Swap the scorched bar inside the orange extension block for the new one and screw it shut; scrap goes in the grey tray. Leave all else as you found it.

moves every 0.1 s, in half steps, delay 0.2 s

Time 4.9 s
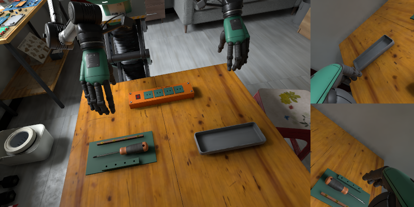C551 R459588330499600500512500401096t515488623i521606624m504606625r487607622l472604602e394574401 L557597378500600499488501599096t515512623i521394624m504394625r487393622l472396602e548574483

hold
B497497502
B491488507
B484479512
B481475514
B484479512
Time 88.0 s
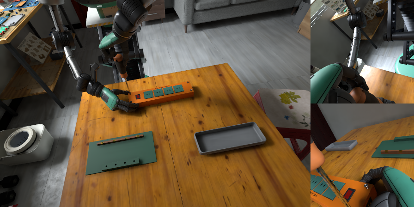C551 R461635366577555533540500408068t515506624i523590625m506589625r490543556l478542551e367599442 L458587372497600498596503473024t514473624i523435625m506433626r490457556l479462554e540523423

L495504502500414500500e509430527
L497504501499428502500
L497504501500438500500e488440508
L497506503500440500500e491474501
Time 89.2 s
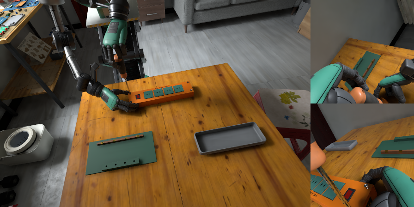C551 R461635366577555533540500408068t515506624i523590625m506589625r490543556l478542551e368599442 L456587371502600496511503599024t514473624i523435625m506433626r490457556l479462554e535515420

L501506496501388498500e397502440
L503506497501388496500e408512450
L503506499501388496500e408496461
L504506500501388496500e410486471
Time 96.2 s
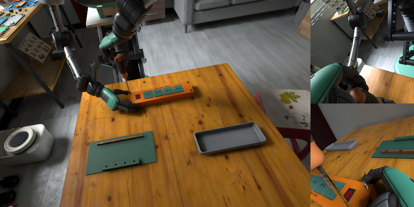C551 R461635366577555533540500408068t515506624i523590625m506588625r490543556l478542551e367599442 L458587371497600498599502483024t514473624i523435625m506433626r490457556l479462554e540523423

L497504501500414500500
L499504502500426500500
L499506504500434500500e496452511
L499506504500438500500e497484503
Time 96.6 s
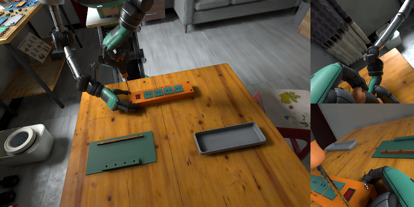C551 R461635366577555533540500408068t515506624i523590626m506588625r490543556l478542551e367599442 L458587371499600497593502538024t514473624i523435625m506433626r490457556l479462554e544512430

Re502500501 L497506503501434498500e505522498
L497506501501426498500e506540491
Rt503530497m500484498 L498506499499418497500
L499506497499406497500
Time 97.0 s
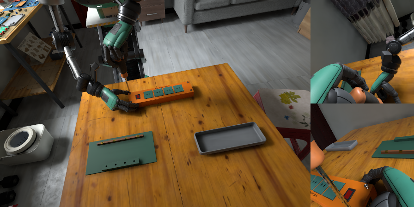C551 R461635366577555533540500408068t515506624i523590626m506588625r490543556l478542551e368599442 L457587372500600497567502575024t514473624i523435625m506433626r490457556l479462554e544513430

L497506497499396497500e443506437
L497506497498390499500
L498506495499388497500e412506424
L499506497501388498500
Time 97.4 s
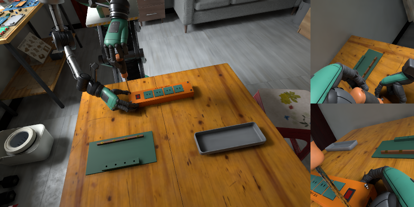C551 R461635366577555533540500408068t515506625i523590626m506589625r490543556l478542551e368599442 L457587371502600497506503600024t514473624i523435625m506433626r490457556l479462554e535515420

L499506497501388496500e404518438
L501506498501388496500e401502450
L501506498501388496500e401474463
L503506499501388498500e410478473
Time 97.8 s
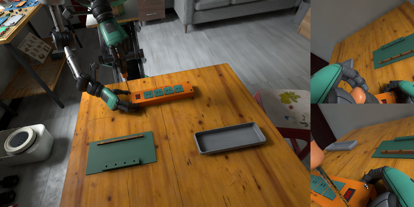C551 R461635366577555533540500408068t515506625i523590626m506589625r490543556l478542551e368599442 L457587370503600499427503569024t514473624i523435625m506433626r490457556l479462554e517517408

L503506499501392498500e428494480
L503506499501402498500e441492487
L503506499501416498500e454490492
L502506501501436498500e465486497
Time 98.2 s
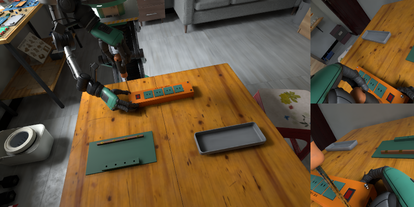C551 R461635366577555533540500408068t515506625i523590626m506589625r490543556l478542551e368599442 L457587370503600502400503502024t514473624i523435625m506433626r490457556l479462554e502513404

L502504501500454500500e469470503
L500496500e476466506
L501488498500496500500e486470507
L500488500502514501500e496480505
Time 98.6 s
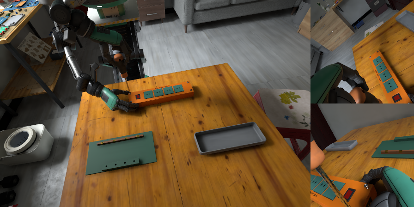C551 R461635366577555533540500408068t515506625i523590626m506589625r490543556l478542551e367600442 L458587370502600502405503469024t514473624i523435625m506433626r490457556l479462554e496508404

L500492500500530500500e502484505
L499498502500552500500e512484507
Rt502530496i500483499 L497498501500574500500
L497498503500594500500
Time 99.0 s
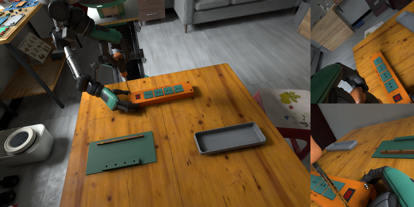C551 R461635366577555533540500408068t515506625i523590626m506589625r490543556l478542551e368599442 L458585370503600503401503488024t514473624i523435625m506433626r490457556l479462554e496504405

L499500504500608500500e557476520
L498498506499616502500e575490523
L499498504499616502500
L499498504499616502500
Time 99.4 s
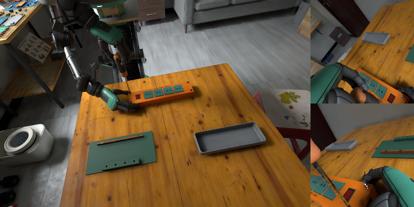C551 R461635366577555533540500408068t515506624i524590625m506589625r490543556l478542551e368599442 L457585370504600501412503548024t514473624i523435625m506433626r490457556l479462554e506500409

L500500504499616502500e595486553
L502498507501616503500
L502500507501616503500e598504567
L503500503499614502500e582504565
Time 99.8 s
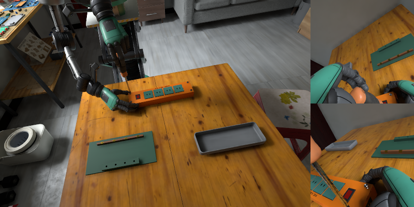C551 R461635366577555533540500408068t515506624i524590625m507589625r490543556l478542551e368599442 L457585371503600498486503599024t514473624i523435625m506433626r490457556l479462554e525498418

L505500504499608502500
L504498501500586504500e529486540
L503496499500564504500
L503496497501550503500
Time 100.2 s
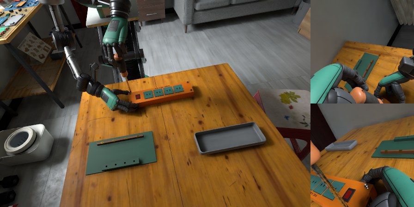C551 R461635366577555533540500408068t515506624i524590625m506589625r490543556l478542551e368599442 L457585372502600496551502586024t514473624i523435625m506433626r490457556l479462554e537498429

L503498497499546502500e501500503
L501498496499546502500e528546500
L503500499499554502500e548592500
L504500501500560500500e546608497
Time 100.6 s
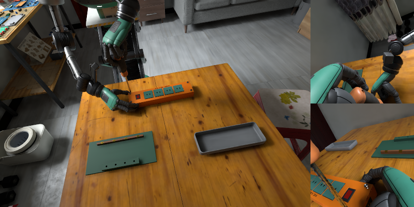C551 R461635366577555533540500408068t515506624i524590625m507589625r490543556l478542551e368599442 L457585372499600496581503559024t514473624i523435625m506433626r490457556l479462554e538498430

L504500501500564500500e527604491
L503500499500574500500e507592481
L503498497499594502500
L503500499501610503500
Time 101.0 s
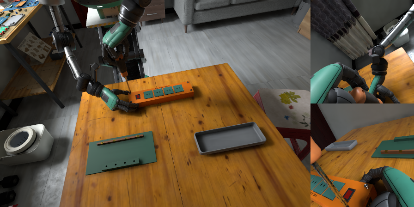C551 R461635366577555533540500408068t515506624i524590625m507589625r490543556l478542551e367599442 L458585372498600497597502525024t514473624i523435625m506433626r490457556l479462554e544518428

L501500498501618503500e431534430
L501500496499616502500
L500498496500614500500e410508434
L499498497500604500500
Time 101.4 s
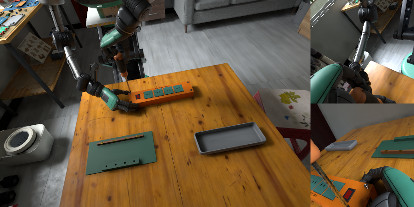C551 R461635366577555533540500408068t515506624i524590625m507588625r490543556l478542551e368599442 L459585371496600500587504451024t514473624i523435625m506433626r490457556l479462554e533527416

L499498497499590497500e419488455
L499500497499572497500
L501498496499554497500
L501500498499534497500e470492488
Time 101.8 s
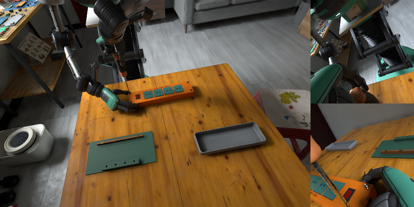C551 R461635366577555533540500408068t515506624i524590625m507589625r490543556l478542551e368599442 L459585371496600503532504405024t514473624i523435625m506433626r490457556l479462554e517527407

L501500498499516497500
hold
hold
L502498501498500499500
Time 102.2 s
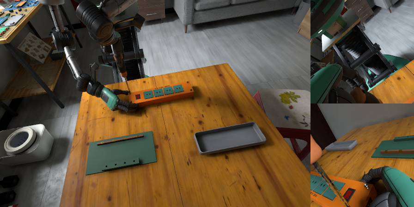C551 R461635366577555533540500408068t515506624i524590625m507589625r490543556l478542551e368599442 L459585371497600504516504401024t514473624i523435625m506433626r490457556l479462554e513526405

hold
L500498500
L499500502
L499504502
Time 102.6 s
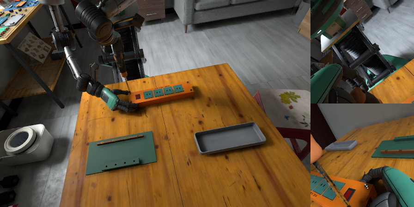C551 R461635366577555533540500408068t515506624i524590625m507589625r490543556l478542551e368599442 L459585370497600503516503401024t514473624i523435625m506433626r490457556l479462554e513526405

L499508502
L499510502
L499510502
hold
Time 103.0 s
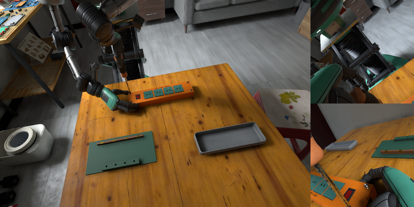C551 R461635366577555533540500408068t515506624i524590625m507589625r490543556l478542551e368599442 L459586371497600503516503401024t514473624i523435625m506433626r490457556l479462554e513526405

hold
L500504500
L500498500
L500494500
L500492500
L500492500
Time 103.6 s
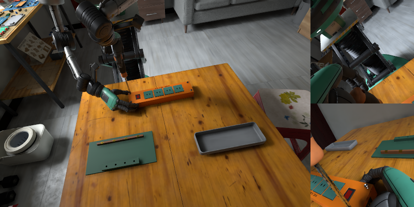C551 R461635366577555533540500408068t515506624i524590625m507589625r490543556l478542551e368599442 L459585371497600503516503401024t514473624i523435625m506433626r490457556l479462554e513526405

hold
hold
L499498502
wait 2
L502502501
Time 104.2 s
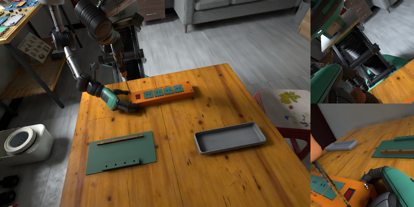C551 R461635366577555533540500408068t515506624i524590625m507589625r490543556l478542551e368599442 L459585371497600503516503401024t514473624i523435625m506433626r490457556l479462554e513526405

L501504503
L499506502
L499508502
Rt503530496i498483500 L500510500
L500506500
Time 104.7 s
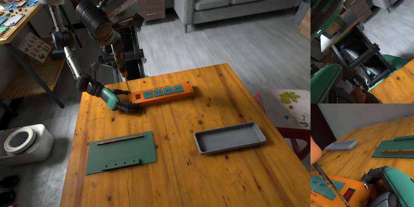C551 R461635366577555533540500408068t515506624i524590625m507589625r490543556l478542551e368599442 L459586371497600503516503401024t514473624i523435625m506433626r490457556l479462554e514527405

hold
hold
L500504500500492500500
L500504500500480500500
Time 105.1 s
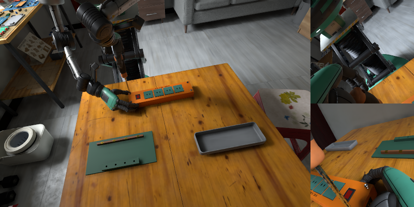C551 R461635366577555533540500408068t515507624i523590625m506589625r490543556l478542551e368599442 L459586371497600503516503401024t514473624i523435625m506433626r490457556l479462554e513527405

L501504503500464500500e528496511
L501502503500452500500
L501502503500434500500
L501502503500420500500e566500535
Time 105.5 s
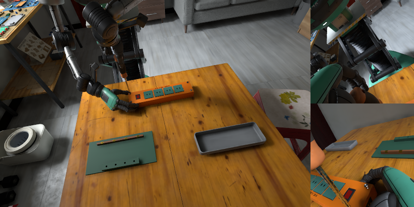C551 R461635366577555533540500408068t515507624i523590625m506589625r490543556l478542551e368599442 L458587371497600502542503409024t514473624i523435625m506433626r490457556l479462554e518527407

L501502503500404500500
L499502502500394500500e585490562
L499502504500390500500
L499502504500390500500e569474566
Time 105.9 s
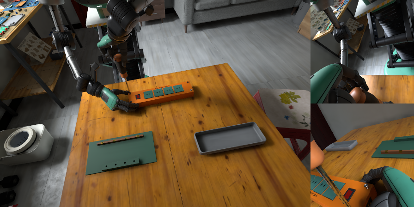C551 R461635366577555533540500408068t515507624i523590625m506589625r490543556l478542551e368599442 L458587371497600499590503456024t514473624i523435625m506433626r490457556l479462554e533526417

L499502502500396500500
L497502501500402500500e530444544
L497502501500412500500
L497502501498426499500e493428517
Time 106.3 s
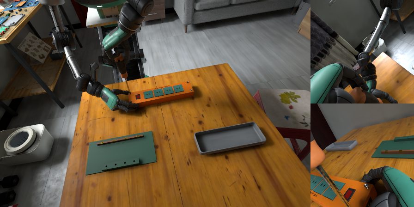C551 R461635366577555533540500408068t515507624i523590625m506589625r490543556l478542551e367599442 L458586371498600497598502517024t514473624i523435625m506433626r490457556l479462554e544518428

L497502501500436500500
L497504501500440500500e488462502
L499504502500436500500e501510498
Re500498500 L499504502501430498500e509548493
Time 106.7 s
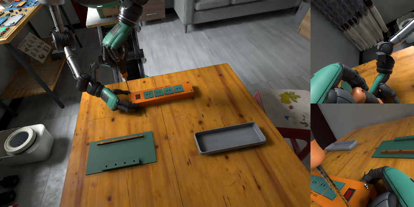C551 R461635366577555533540500408068t515507624i523590625m506589625r490543556l478542551e368599442 L457586371499600497579503561024t514473624i523435625m506433626r490457556l479462554e542507430

L501504498499424497500e499556480
L500504496499412497500
L498504495499398497500
L497504497499390497500e426502427
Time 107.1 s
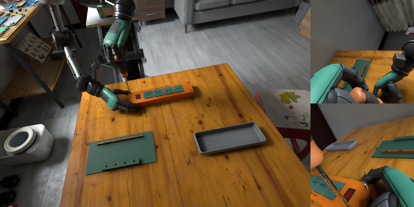C551 R461635366577555533540500408068t515507624i523590625m506589625r490543556l478542551e367599442 L457586371501600497529503596024t514473624i523435625m506433626r490457556l479462554e542515427

L499504497499388497500
L499504497501388498500e405500430
L501504496501388498500e404506438
L501504496501388496500e407510448
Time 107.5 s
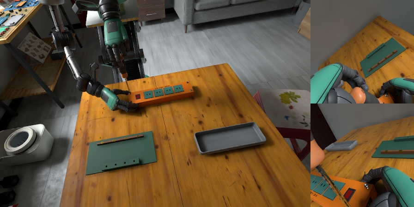C551 R461635366577555533540500408068t515507624i523591625m506589625r490543556l478542551e368599442 L457586370502600498454503589024t514473624i523435625m506433626r490457556l479462554e527516413

L503504499501388496500e404492460
L503504499501388496500e410482471
L503504499501390496500e425492479
L502504501501400498500e439500485
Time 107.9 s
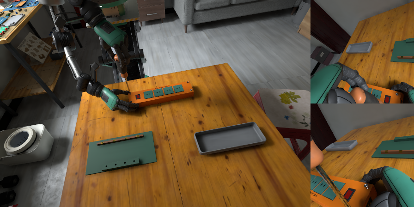C551 R461635366577555533540500408068t515507624i523591625m506589625r490543556l478542551e367599442 L457586370503600501405503531024t514473624i523435625m506433626r490457556l479462554e509514405

L502504501501412498500
L502504501503432499500e472506493
L501502503503452499500e460456503
L502494501500474500500e458434509
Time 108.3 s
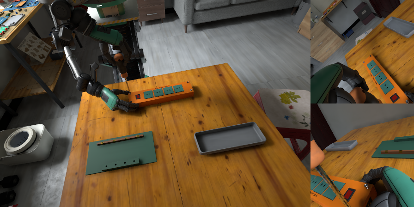C551 R461635366577555533540500408068t515507624i523590625m506589625r490543556l478542551e368599442 L458587370503600503402503479024t514473624i523435625m506433626r490457556l479462554e500515403

L501486498500492500500
L501486498502510501500
L500492500502526501500
L499496502500548500500e509476510
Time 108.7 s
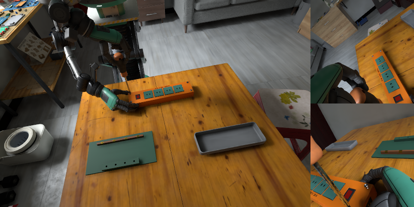C551 R461635366577555533540500408068t515507624i523590625m506589625r490543556l478542551e368599442 L458585370502600503404503471024t514473624i523435625m506433626r490457556l479462554e495506404

L497498501500570500500
L497498501500592500500
L497498501499606502500
L499498504499614502500e575492521
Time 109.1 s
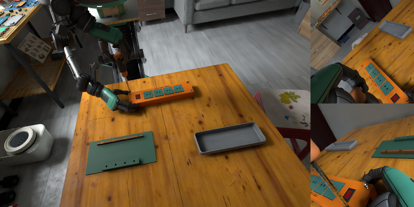C551 R461635366577555533540500408068t515507624i523590625m506589625r490543556l478542551e367599442 L458585370504600502401503517024t514473624i523435625m506433626r490457556l479462554e498501407

L498500506499616502500
Rt502529496i500483500m500483497 L498500506499616502500
L499500504499616502500e592488550
L499498504499616502500
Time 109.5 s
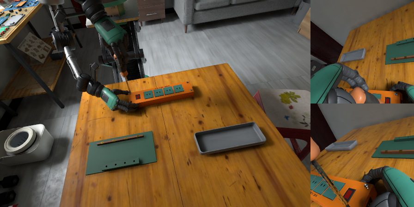C551 R461635366577555533540500408068t515506624i523590625m506589625r490543556l478542551e367599442 L457585370504600499445503583024t514473624i523435625m506433626r490457556l479462554e515499412

L502498505499616502500e596502566
L502498505501612503500
L502498505501608503500e561500557
L504498501500590504500
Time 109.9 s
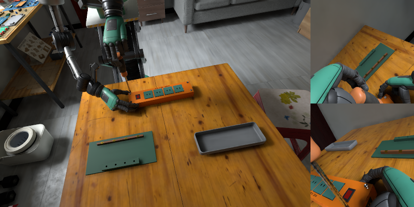C551 R461635366577555533540500408068t515506624i524590626m507588625r490543556l478542551e367599442 L457585371503600497522502597024t514473624i523435625m506433626r490457556l479462554e533498424

L503498499499568504500e513478527
L503500499501552503500
L503498497499548502500e498490506
L501496496499548502500e525534503
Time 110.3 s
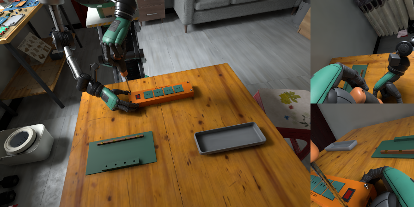C551 R461635366577555533540500408068t515506624i524590626m507588625r490543556l478542551e367599442 L457585372501600497569502572024t514473624i523435625m506433626r490457556l479462554e536495430

L503498499499554502500e544586498
L504500501502560501500e545610494
L504500501500564500500e531606493
L504500501499572502500
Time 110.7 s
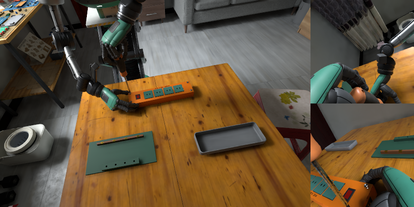C551 R461635366577555533540500408068t515506624i524590626m507588625r490543556l478542551e367599442 L458585372499600497593502537024t514473624i523435625m506433626r490457556l479462554e543508430

L503498499499590502500
L503500499501606503500
L500500500501614503500
L501500498499616502500e424524431
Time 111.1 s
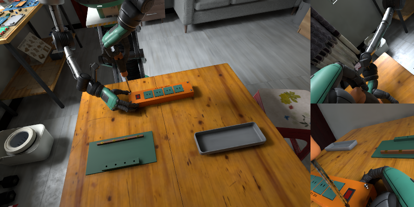C551 R461635366577555533540500408068t515506624i524590626m507588625r490543556l478542551e367599442 L458585372496600499596503474024t514473624i523435625m506433626r490457556l479462554e541523424

L501498498500614500500
L501498498498608499500e408502438
L501500498499592497500e418492452
L501500496499576497500
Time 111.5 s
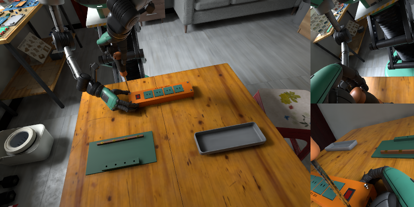C551 R461635366577555533540500408068t515506624i524590626m507588625r490543556l478542551e367599442 L459584371495600502551504414024t514473624i523435625m506433626r490457556l479462554e525527411

L501500498499558497500e449486477
L499500497499540497500
L501498498499520497500
L500498500499506497500
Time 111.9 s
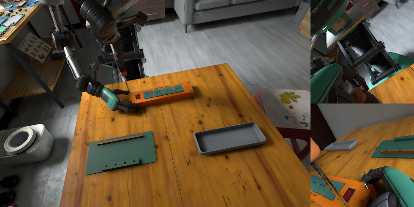C551 R461635366577555533540500408068t515506624i524590626m507588625r490543556l478542551e367599442 L459585371496600503517504402024t514473624i523435625m506433626r490457556l479462554e514525406

hold
hold
L500506500
L500510500
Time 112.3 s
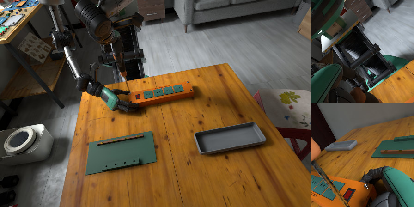C551 R461635366577555533540500408068t515506624i524590626m507588625r490543556l478542551e367599442 L459585371497600503516503401024t514473624i523435625m506433626r490457556l479462554e513525405

L500512500
L500510500
hold
hold
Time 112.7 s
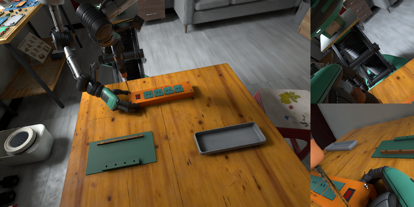C551 R461635366577555533540500408068t515506624i524590626m507588625r490543556l478542551e367599442 L458586371497600503516503401024t514473624i523435625m506433626r490457556l479462554e513526405

hold
L502504501500492500500
L502504501500480500500
L501504503501464498500
Rt503530496m499484497 L501504503501450498500
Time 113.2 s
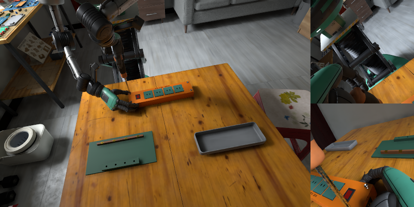C551 R461635366577555533540500408068t515506624i524590626m507588625r490543556l478542551e367599442 L459586371497600503522503403024t514473624i523435625m506433626r490457556l479462554e515526406

L501504503498434499500e556498527
L501504503498420499500
L500504504500404500500e580492549
L500504504500394500500
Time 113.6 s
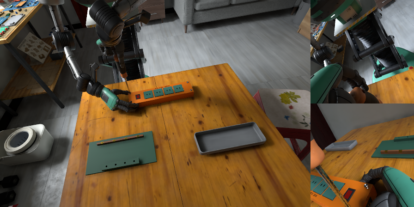C551 R461635366577555533540500408068t515506624i524590626m506588625r490543556l478542551e367599442 L458586371497600500561502421024t514473624i523435625m506433626r490457556l479462554e525526411

L499504502500390500500e579482566
L499504502500390500500
L499504502500394500500e552464559
L499504504500400500500
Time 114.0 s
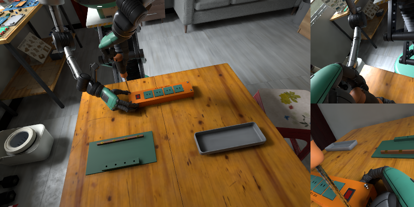C551 R461635366577555533540500408068t515506624i524590626m506588625r490543556l478542551e367599442 L458586371498600498598502483024t514473624i523435625m506433626r490457556l479462554e540522423

L497504503500414500500e512430530
L497504501499430502500
L499504502500440500500
L499506504500442500500e482452502
